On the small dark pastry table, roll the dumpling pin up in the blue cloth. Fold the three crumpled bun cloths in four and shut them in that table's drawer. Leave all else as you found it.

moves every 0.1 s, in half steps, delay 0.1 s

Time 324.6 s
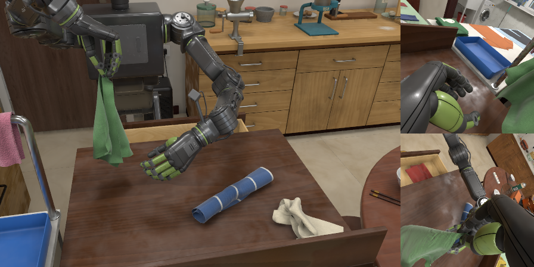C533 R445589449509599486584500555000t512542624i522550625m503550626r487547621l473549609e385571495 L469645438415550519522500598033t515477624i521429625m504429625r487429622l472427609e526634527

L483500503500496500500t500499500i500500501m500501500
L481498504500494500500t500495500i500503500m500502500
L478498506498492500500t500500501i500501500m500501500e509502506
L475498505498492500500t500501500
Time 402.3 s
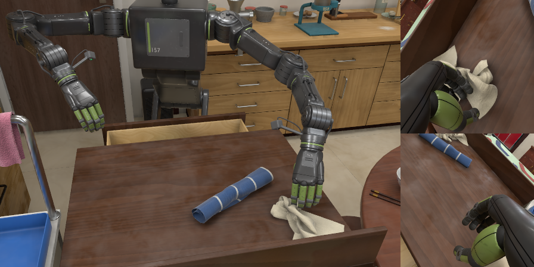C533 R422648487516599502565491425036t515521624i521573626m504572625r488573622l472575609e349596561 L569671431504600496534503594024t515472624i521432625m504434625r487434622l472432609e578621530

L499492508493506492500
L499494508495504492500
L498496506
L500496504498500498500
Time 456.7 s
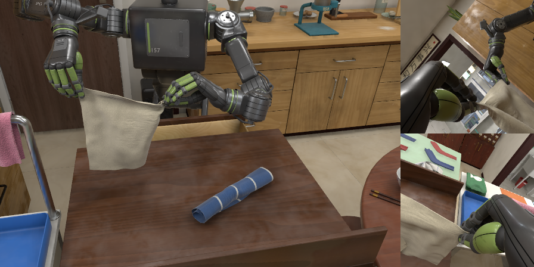C533 R425605454520597485492486401000t515542625i522553626m504546625r488547622l472549609e368574544 L483606449407532479535592484000t514461625i521449626m504454625r487453622l472451610e550637520

hold
hold
L500498502
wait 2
R502490502500500498500 L498502504496502500500
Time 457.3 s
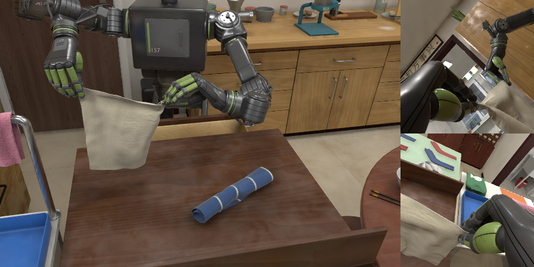C533 R425605454520597485492486401000t515542625i522553626m504546625r488547622l472549609e368574544 L483606449407531479534593484000t514461625i521449626m504454625r487453622l472451610e549638521

R506482504498500496500 L496508504492502499500
R510474505498500494500 L492514505488504497500
R512468505497498492500 L490520507484506495500
R514464505495498490500e504490502 L491522509480506496500
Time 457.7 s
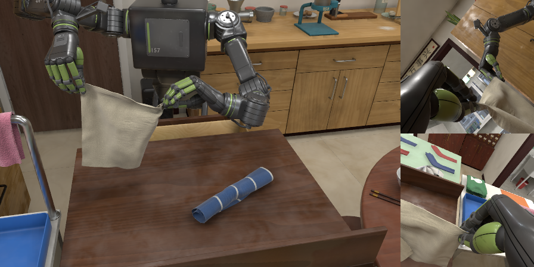C533 R427602455523596484492485401000t515542625i522553626m504546625r488547622l472549609e368574544 L482608450407530480535591477000t514461625i521449626m504454625r487453622l472451610e548638521

R516460505495498488500e504488502 L491526509478508496500
R519458507495498488500 L489526509477508494500
R518458505495498490500 L489526509477508494500
R516458505495498490500 L489528509477508494500
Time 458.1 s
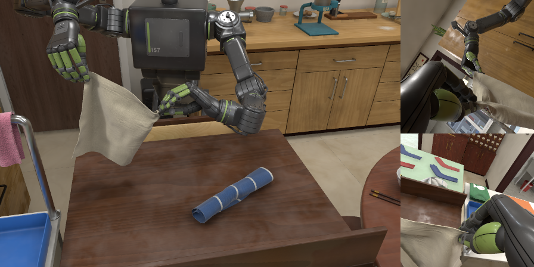C533 R431594455531593481492483402000t515542625i522553626m504546625r488547622l472549609e369572545 L479614451407530479536585461000t514461625i521449626m504454625r487453622l472451610e545637519

R517458507495498488500 L488528507478508496500
R517460507495500488500 L488524507480508496500
R514466505497500492500 L491522509482506495500
R510472503498498494500 L494516506486504495500
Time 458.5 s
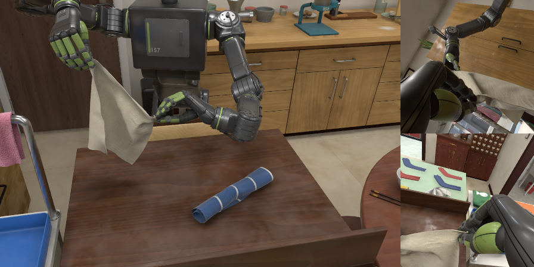C533 R434585456538590478492480402000t515542625i522553626m504546625r488547622l472549609e369570545 L477620452407530480536576446000t514461625i521449626m504454625r487453622l472451610e541635518

R508480503498498494500 L496512506490504497500
hold
hold
hold
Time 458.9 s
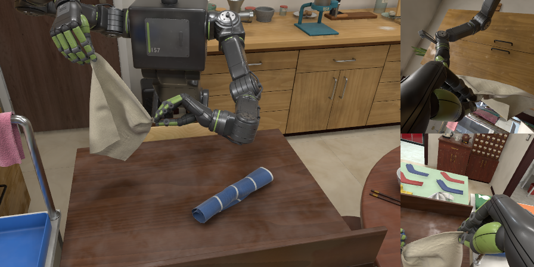C533 R436582456541589478492479402000t515542625i522553626m504546625r488547622l472549609e370570545 L476623453407530480536572441000t514461625i521448626m504454625r487453622l472451610e540634517

hold
hold
hold
hold
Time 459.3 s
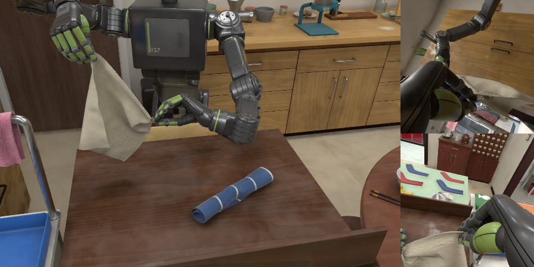C533 R436582456541589478492479402000t515542625i522553626m504546625r488547622l472549609e370570545 L476623453407530480536572441000t514461625i521448626m504454625r487453622l472451610e540634517

hold
R500496504
R500494504
hold
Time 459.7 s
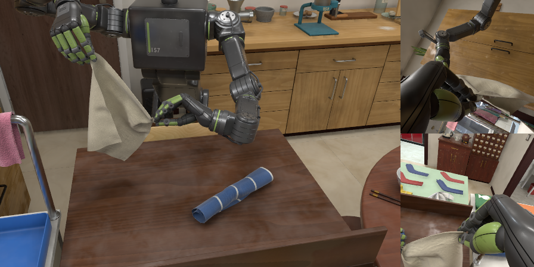C533 R436582456541589478492479402000t515542625i522553626m504546625r488547622l472549609e370570545 L476623453407530480536572441000t514461625i521448626m504454625r487453622l472451610e540634517

hold
hold
hold
hold
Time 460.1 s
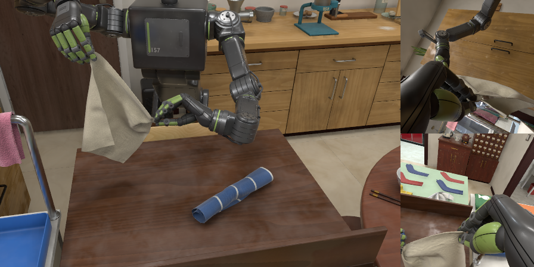C533 R436582456541589478492479402000t515542625i522553626m504546625r488547622l472549609e370570545 L476623453407530480536572441000t514460625i521448626m504454625r487453622l472451610e540634517

hold
hold
hold
hold
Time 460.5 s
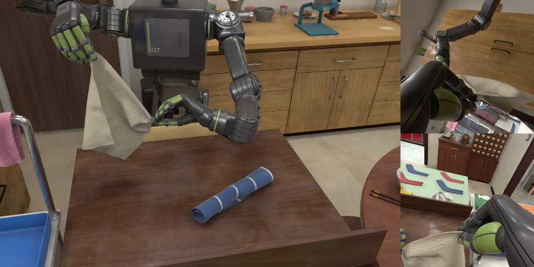C533 R436582456541589478492479402000t515542625i522553626m504546625r488547622l472549609e370570545 L476623453407530480536572441000t514460625i521448626m504454625r487453622l472451610e540634517

hold
hold
hold
hold
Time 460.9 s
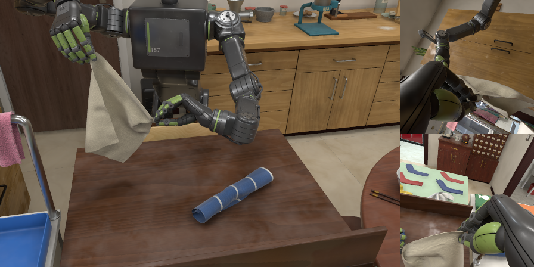C533 R436582456541589478492479402000t515542625i522553626m504546625r488547622l472549609e370570545 L476623453407530480536572441000t514460625i521448626m504454625r487453622l472451610e540634517

hold
hold
hold
hold
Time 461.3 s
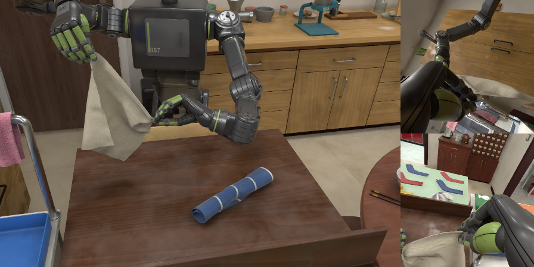C533 R436582456541589478492479402000t515542625i522553626m504546625r488547622l472549609e370570545 L476623453407530480536572441000t514460625i521448626m504454625r487453622l472451610e540634517

hold
hold
hold
hold
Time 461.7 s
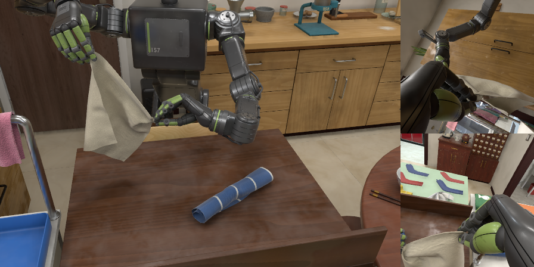C533 R436582456541589478492479402000t515542625i522553626m504546625r488547622l472549609e370570545 L476623453407530480536572441000t514460625i521448626m504454625r487453622l472451610e540634517

hold
hold
hold
hold
